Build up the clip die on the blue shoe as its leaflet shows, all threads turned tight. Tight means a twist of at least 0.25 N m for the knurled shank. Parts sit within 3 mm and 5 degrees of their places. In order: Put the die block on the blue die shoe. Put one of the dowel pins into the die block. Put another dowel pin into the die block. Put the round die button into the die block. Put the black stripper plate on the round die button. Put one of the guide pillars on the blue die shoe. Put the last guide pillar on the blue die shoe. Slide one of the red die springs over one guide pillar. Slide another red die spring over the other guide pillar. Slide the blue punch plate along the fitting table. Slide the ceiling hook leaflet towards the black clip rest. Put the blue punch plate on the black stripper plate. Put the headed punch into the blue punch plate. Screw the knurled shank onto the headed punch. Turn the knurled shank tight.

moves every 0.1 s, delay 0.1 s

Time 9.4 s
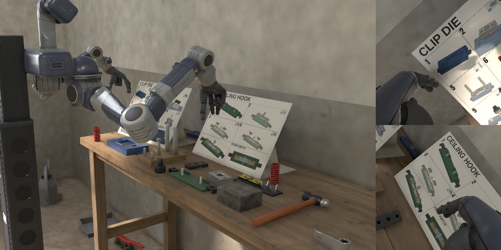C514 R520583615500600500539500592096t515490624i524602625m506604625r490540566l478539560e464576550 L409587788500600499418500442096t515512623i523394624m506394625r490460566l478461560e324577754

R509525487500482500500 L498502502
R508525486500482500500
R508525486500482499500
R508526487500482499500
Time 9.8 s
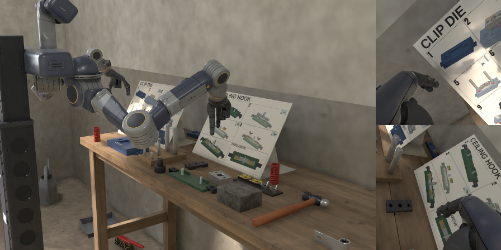C514 R524594609499600500513500599096t515490624i524602625m506604625r490540566l478539560e465581552 L408590790500600500418500442096t515512623i523394624m506394625r490460566l478461560e323579754

R507528489499482500500
R506529490499482500500e507499508
R505530491500482499500
R504532492500482499500
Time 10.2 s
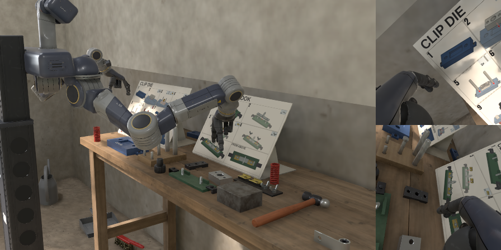C514 R527607604499600500485500599096t515490624i524602625m506604625r490540566l478539560e468582556 L408590790500600500418500442096t515512623i523394624m506394625r490460566l478461560e323579754

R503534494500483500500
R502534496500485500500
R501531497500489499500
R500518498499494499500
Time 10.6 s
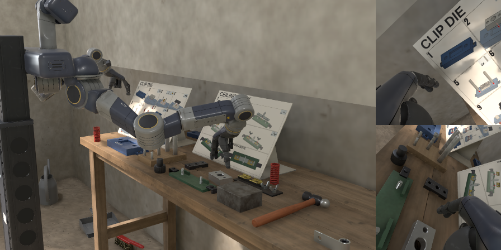C514 R529622601500600500461499592096t515490624i524602625m506604625r490540566l478539560e471584561 L408590790500600500418500442096t515512623i523394624m506394625r490460566l478461560e323579754

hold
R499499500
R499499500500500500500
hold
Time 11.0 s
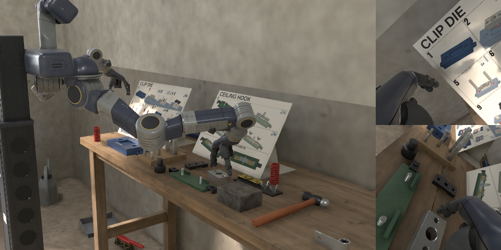C514 R529627601500600500456500590096t515490624i524602625m506604625r490540566l478539560e472585563 L408590790500600500418500442096t515512623i523394624m506394625r490460566l478461560e323579754

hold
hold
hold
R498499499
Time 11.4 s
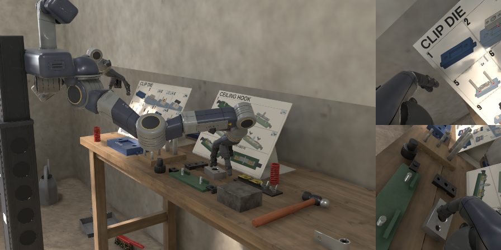C514 R529627601500600500455500590096t515490624i524602625m506604625r490540566l478539560e472585563 L408590790500600500418500442096t515512623i523394624m506394625r490460566l478461560e323579754

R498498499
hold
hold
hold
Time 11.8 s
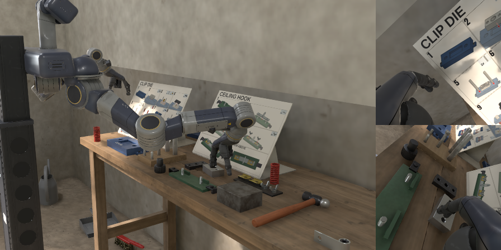C514 R529627601500600500455500590096t515490624i524602625m506604625r490540566l478539560e471585563 L408590790500600500418500442096t515512623i523394624m506394625r490460566l478461560e323579754

R498495503500505500500t500510501i500494500m500492500
R497492506500510500500t500514501i500490500m500488500e494502493
R497493507500513500500t500512500i500490499m500488500e491504491
R497496507501516500500t500505500i500495500m500495500e489509491
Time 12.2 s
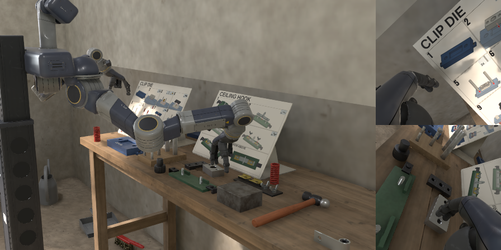C514 R529625602500600499465501594077t515502625i524593626m506594625r490540566l478539560e470586561 L408590790500600500418500442096t515512623i523394624m506394625r490460566l478461560e323579754

R497497508501517500500t500507500i500497500m500495500l501501499
R497498507500517500500t500502500i500497500l501500500
R497499507500518500500t500508500i500496500m500496500
R497499507500517499500t501520498i500490500m500490499r500500498l500500498
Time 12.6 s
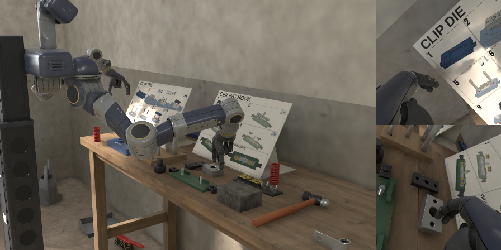C514 R528624606500600500490500600065t515508625i523588625m506588625r490540566l479539559e465590557 L408590790500600500418500442096t515512623i523394624m506394625r490460566l478461560e323579754

R497499506500517499500t500503500i500498500m500497500r500501500l500501500
R497499506501517500500t499491500i500502500m500502500r500500501l500500501
R498499507501517500500t499487500e490507495
R498500507500517500500
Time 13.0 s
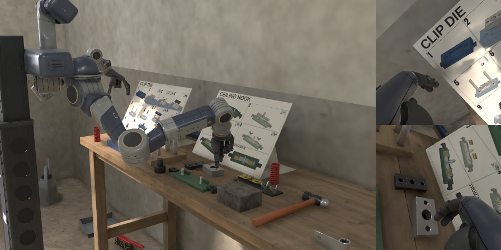C514 R527624609500600500517500599059t515511625i524586626m506585625r490540566l479539559e459596555 L408590790500600500418500442096t515512623i523394624m506394625r490460566l478461560e323579754

R497500506500517500500
R497500506500517500500
R497500506500517500500
R498500507500517500500
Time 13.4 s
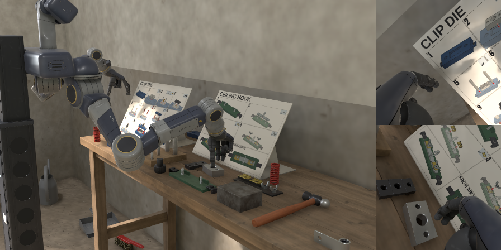C514 R526624612500600500542500591064t515507624i524586626m506586625r490540566l479539560e455599553 L408590790500600500418500442096t515512623i523394624m506394625r490460566l478461560e323579754

R498500506500517500500
R497500506500517499500e494504499
R497500506500517499500
R497500507500518500500
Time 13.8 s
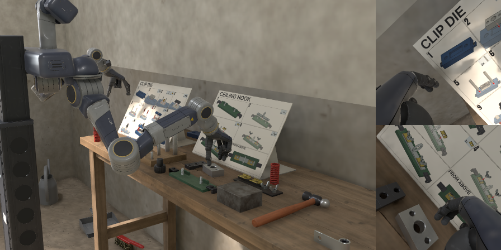C514 R525624615500600500565500576064t515507624i524586626m506586625r490540566l479539560e452602553 L408590790500600500418500442096t515512623i523394624m506394625r490460566l478461560e323579754

R497500507500518500500
R498501507500517500500
R498502508500517500500
R497502508500516500500
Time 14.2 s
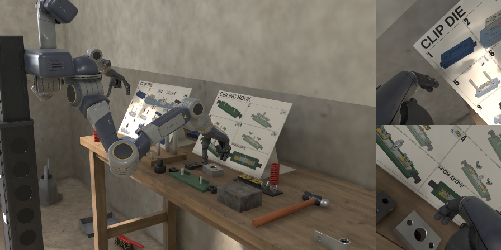C514 R525625618500600500583500556064t515507624i524586626m506586625r490540566l479539560e451605555 L408590790500600500418500442096t515512623i523394624m506394625r490460566l478461560e323579754

R496504508500514500500
R497506507500511500500e502503505
R498504504500506500500
hold
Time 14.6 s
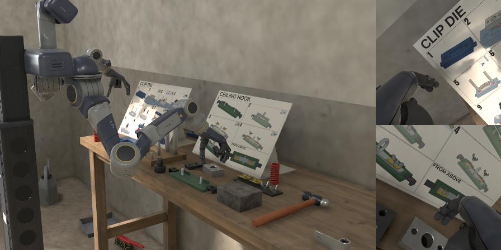C514 R524627622500600500592500539064t515507624i524586626m506586625r490540566l479539560e451607558 L408590790500600500418500442096t515512623i523394624m506394625r490460566l478461560e323579754

hold
hold
R500508499
R500516500
R500515499
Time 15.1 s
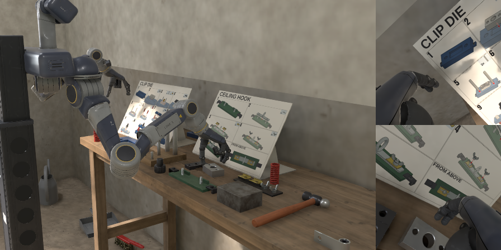C514 R523628622500600500592500539064t515507624i524586626m506586625r490540566l479539560e451608558 L408590790500600500418500442096t515512623i523394624m506394625r490460566l478461560e323579754

R499510499
R499505499
hold
hold
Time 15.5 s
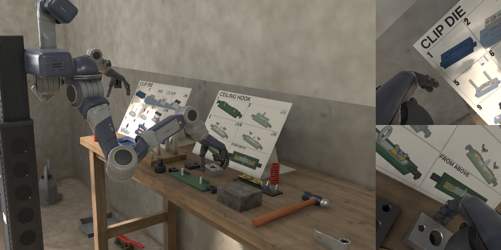C514 R524633622500600500592500539064t515507624i524586626m506586625r490540566l479539560e449610559 L408590790500600500418500442096t515512623i523394624m506394625r490460566l478461560e323579754

hold
Rt500506500i500496500m500495500
hold
Rt500506500i500496500m500495500
Rt500505500i500495500m500495500
Rm500495500
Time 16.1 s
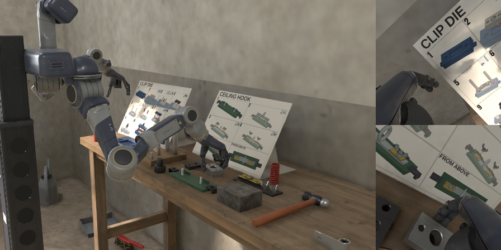C514 R524633622500600500592500539054t515513624i523583626m506582625r490540566l479539560e449610559 L408590790500600500418500442096t515512623i523394624m506394625r490460566l478461560e323579754

Rt500504500i500495500m500495500
Rt500504500i500495500m500501500
Rt500501500i500499500m500499500
Rt501512498i500495499m500494498r500501498l500500499
Rt502523495i499489498m500487497r500500497l500500497
Rt502531492i499484497m500484496r500500497l501500497
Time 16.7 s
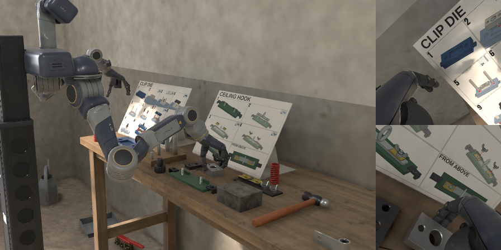C514 R524633622500600500592500539046t515517624i524578626m506578625r490540565l479539559e449610559 L408590790500600500418500442096t515512623i523394624m506394625r490460566l478461560e323579754

Rr500500497l501501497
R499496500t502531492i498483497m499483496r500500497l501501497
R499491500m499483495r500500497
R499481500t503531491r500500497l500500498
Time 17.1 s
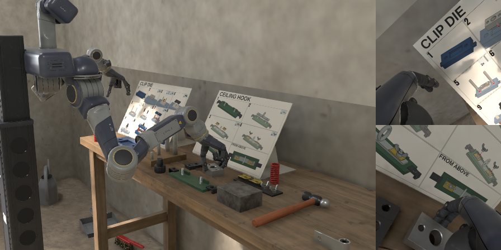C514 R523633622500600500592500539044t515518624i524577625m506577625r490540561l479540555e449610559 L408590790500600500418500442096t515512623i523394624m506394625r490460566l478461560e323579754

R498468500
R493456503500499500500t503532491m500484495r500501497l500500498e519479495
R487450506500498500500e521475495
R479454511500498500500e519479498
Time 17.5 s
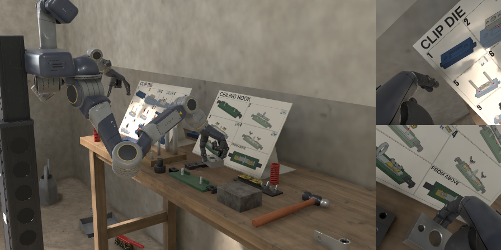C514 R522621622500600500592500539044t515518624i523577626m506576625r491540558l479540553e454605558 L408590790500600500418500442096t515512623i523394624m506394625r490460566l478461560e323579754

R469464517500498500500r499501499l500501499e516485501
R460476522500498500500e512492504
R456489523500498500500e508498507
R454496524500498500500r500502499l500501499e508501510
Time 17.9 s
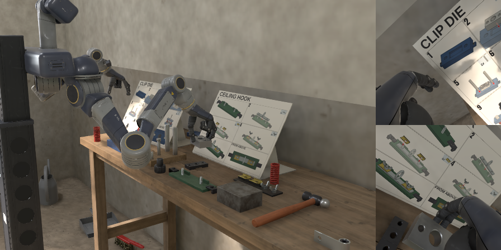C514 R510606630500600500591500542044t515517624i523577626m506576625r490541557l479541552e460598558 L408590790500600500418500442096t515512623i523394624m506394625r490460566l478461560e323579754

R454498525500498501500e512501514
R454498525500497501500e516496517
R454498525500497500500e521484514
R454498526500498500500e530467514
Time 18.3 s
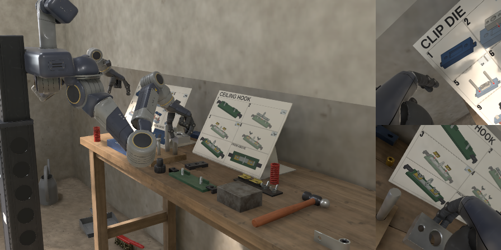C514 R489606641500600500589500545044t515517624i523577626m506576625r490543556l478542551e464598563 L408590790500600500418500442096t515512623i523394624m506394625r490460566l478461560e323579754

R456498528500498501500e536458523
R458498531500497501500e537455536
R461498534e535452549
R463498537500498501500e529451558
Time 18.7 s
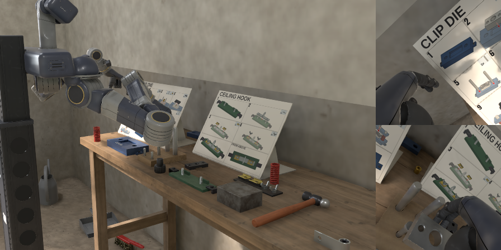C514 R470606653500600500587500549044t515517624i523577626m506576625r490543556l478542551e479582574 L408590790500600500418500442096t515512623i523394624m506394625r490460566l478461560e323579754

R466498540500498501500e519452565
R468498541500498500500e509453566 Le502500501
R470497542501498500500e499456563
R470497542501498500500e492473561
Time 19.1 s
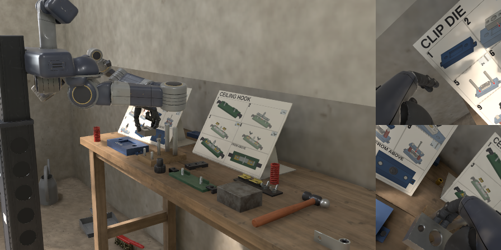C514 R455606671500600499586500552044t515517624i523577626m506576625r490543556l478542551e487560603 L408590791500600500418500442096t515512623i523394624m506394625r490460566l478461560e323579754

R470497542501497500500e487492558
R471499542e482500555
R471502541500498501500e480501549
R473510537500498501500e481507541
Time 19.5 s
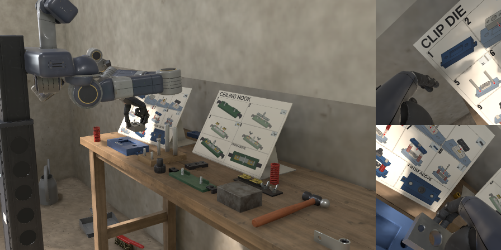C514 R442607690500600499584500554044t515517624i523577626m506576625r490543556l478542551e481554629 L407590791500600500418500442096t515512623i523394624m506394625r490460566l478461560e323579754

R477523532501498500500e480514535
R484532522501498500500e486517523
R492534510501498500500e492519511 Le501500500
R497524502t501532491i499484497e498513503
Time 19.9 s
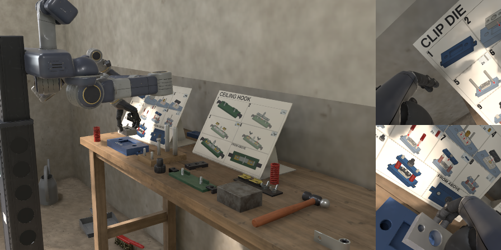C514 R431617705500600498582501557044t515517624i523577626m506576625r490543556l478542551e473559645 L407590791500600500418500442096t515512623i523394624m506394625r490460566l478461560e323579754

R499511498e500506500
hold
hold
L499499499
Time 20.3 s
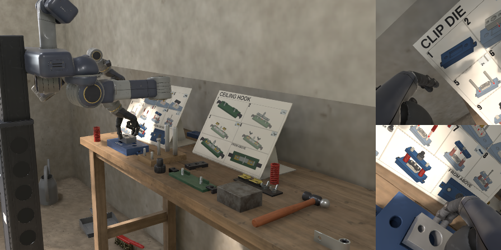C514 R431624706500600499582501558044t514517624i524576626m506577625r490543556l478542551e472562646 L408590791500600500418500442096t515512623i523394624m506394625r490460566l478461560e323579754

R500497499
hold
R500498498
R500499498
R500500498
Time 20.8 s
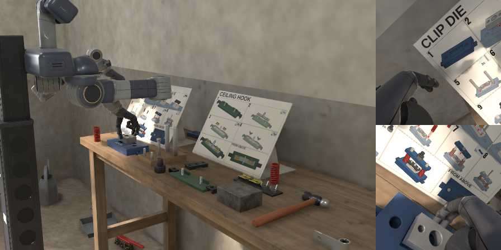C514 R431624706500600499582500558044t514517624i524576626m506577625r490543556l478542551e472562646 L407590791500600500418500442096t515512623i523394624m506394625r490460566l478461560e323579754

R500501498
R500503498
R500504498
R500503499
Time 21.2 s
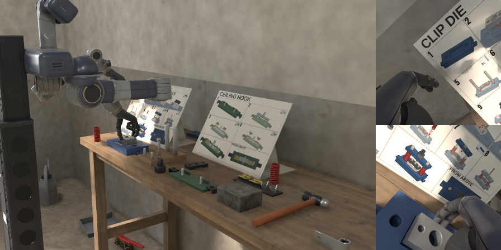C514 R431626706500600499582501558044t514517624i524576626m506577625r490543556l478542551e472563646 L407590791500600500418500442096t515512623i523394624m506394625r490460566l478461560e323579754

R500502499
R500502498
R501502498
R500500499t503532491
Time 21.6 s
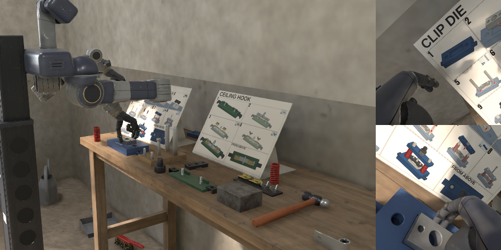C514 R431628706500600499582501558044t514517624i524576626m506576625r490543556l478542551e472565646 L407590791500600500418500442096t515512623i523394624m506394625r490460566l478461560e323579754

hold
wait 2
R500501499t501517497i499492499m500492498
R500500499t500501500i500500501m500499500
R500499499t500499500i500502500m500502500
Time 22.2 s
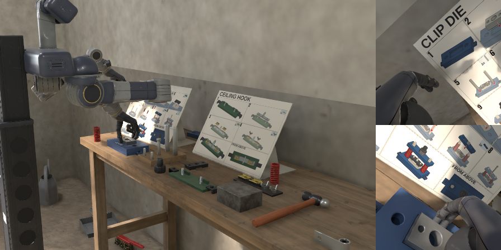C514 R431628706500600500582500558045t515517624i524576626m506577625r490543556l478542551e472565646 L407590791500600500418500442096t515512623i523394624m506394625r490460566l478461560e323579754

Rt500498500i500503500m500503500
Rt500497500i500504500m500504500
R500498498t500492500i500507500m500507500r500499502l500499501
R500497498t500491500i500507500m500507500r500496504l501498505
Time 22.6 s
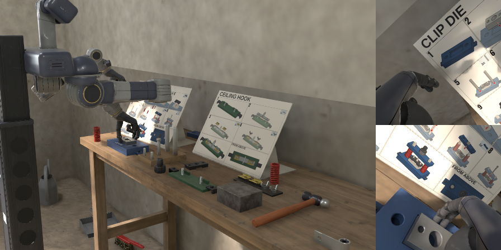C514 R431628706500600499582500558053t514513625i524581626m506581625r490543556l478542551e472565646 L407590791500600500418500442096t515512623i523394624m506394625r490460566l478461560e323579754

R500496498t500495500m500504500r500499505l500499504
R502488493t501499500r500499503l501498504
R506481485r500501504l500499504e508488489
R513483473l501499504e516486477
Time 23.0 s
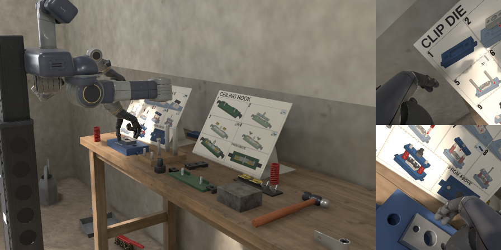C514 R432624704500600499582500558065t515506625i524587626m506586625r490541561l479539556e473564645 L407590791500600500418500442096t515512623i523394624m506394625r490460566l478461560e323579754

R519488463t500501500r500500503l500500503e520490466
R522492458e521493458
R522494457r500500502e519495454
R522496457r500499501e516495450
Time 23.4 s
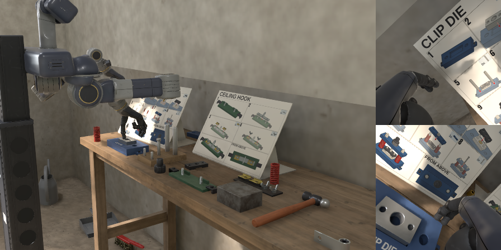C514 R440619688500600500582500558064t515507625i524587626m506586625r490541565l478539559e481559631 L408590791500600500418500442096t515512623i523394624m506394625r490460566l478461560e323579754

R522495458r500499501e513493446
R521496458e509493442
R520498458e503494440
R518502464e498495446
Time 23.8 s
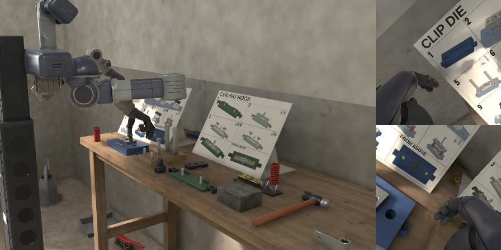C514 R450618670500600500582500558064t515507625i524587626m506586625r490540566l478539560e487556607 L407590791500600500418500442096t515512623i523394624m506394625r490460566l478461560e324579754

R514504474e496495458
R507504486
hold
R499500499
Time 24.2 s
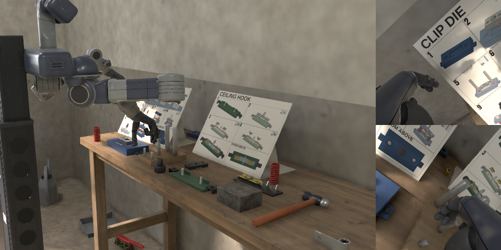C514 R455619661500600500582500558064t515507625i524587626m506586625r490540566l478539560e486555588 L407590790500600500418500442096t515512623i523394624m506394625r490460566l478461560e323579754

hold
Rt500503500i500499500m500496500
R500503499t500511500i500491500m500488500
R500507498t500511500m500488500
